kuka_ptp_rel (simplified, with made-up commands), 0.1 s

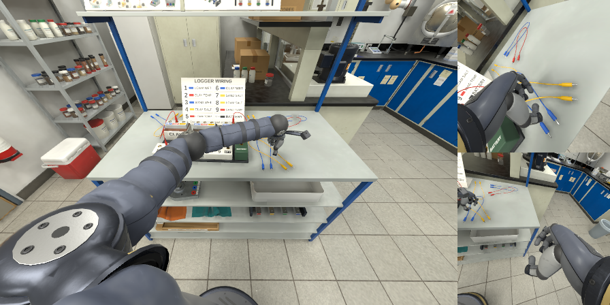R joints 54 64 -18 114 80 -90 43, 499 -300 300, 0 35 -94, 100 0 0, 15, tips 17 26 106, 17 68 108, 6 44 74, -9 40 66, -22 39 60. L joints 74 22 -74 67 46 -70 53, 712 131 79, -4 -1 -100, -99 -11 4, 15, tips 17 -26 106, 18 -68 108, 7 -43 74, -10 -40 66, -21 -39 60. Torso joints 711. Base. Head 31 42. Camera 122 43 569, 64 38 -67, 52 -86 0

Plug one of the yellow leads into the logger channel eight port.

R: GRIP(15.2)
L: PTP_REL {A1 -0.79, A2 -1.57, A3 -0.51, A4 -1.50, A5 -1.96, A6 0.70, A7 2.23}
L: GRIP(14.8)
L: SET_middle({middle_x 0.0, middle_y 0.1, middle_z 1.6})
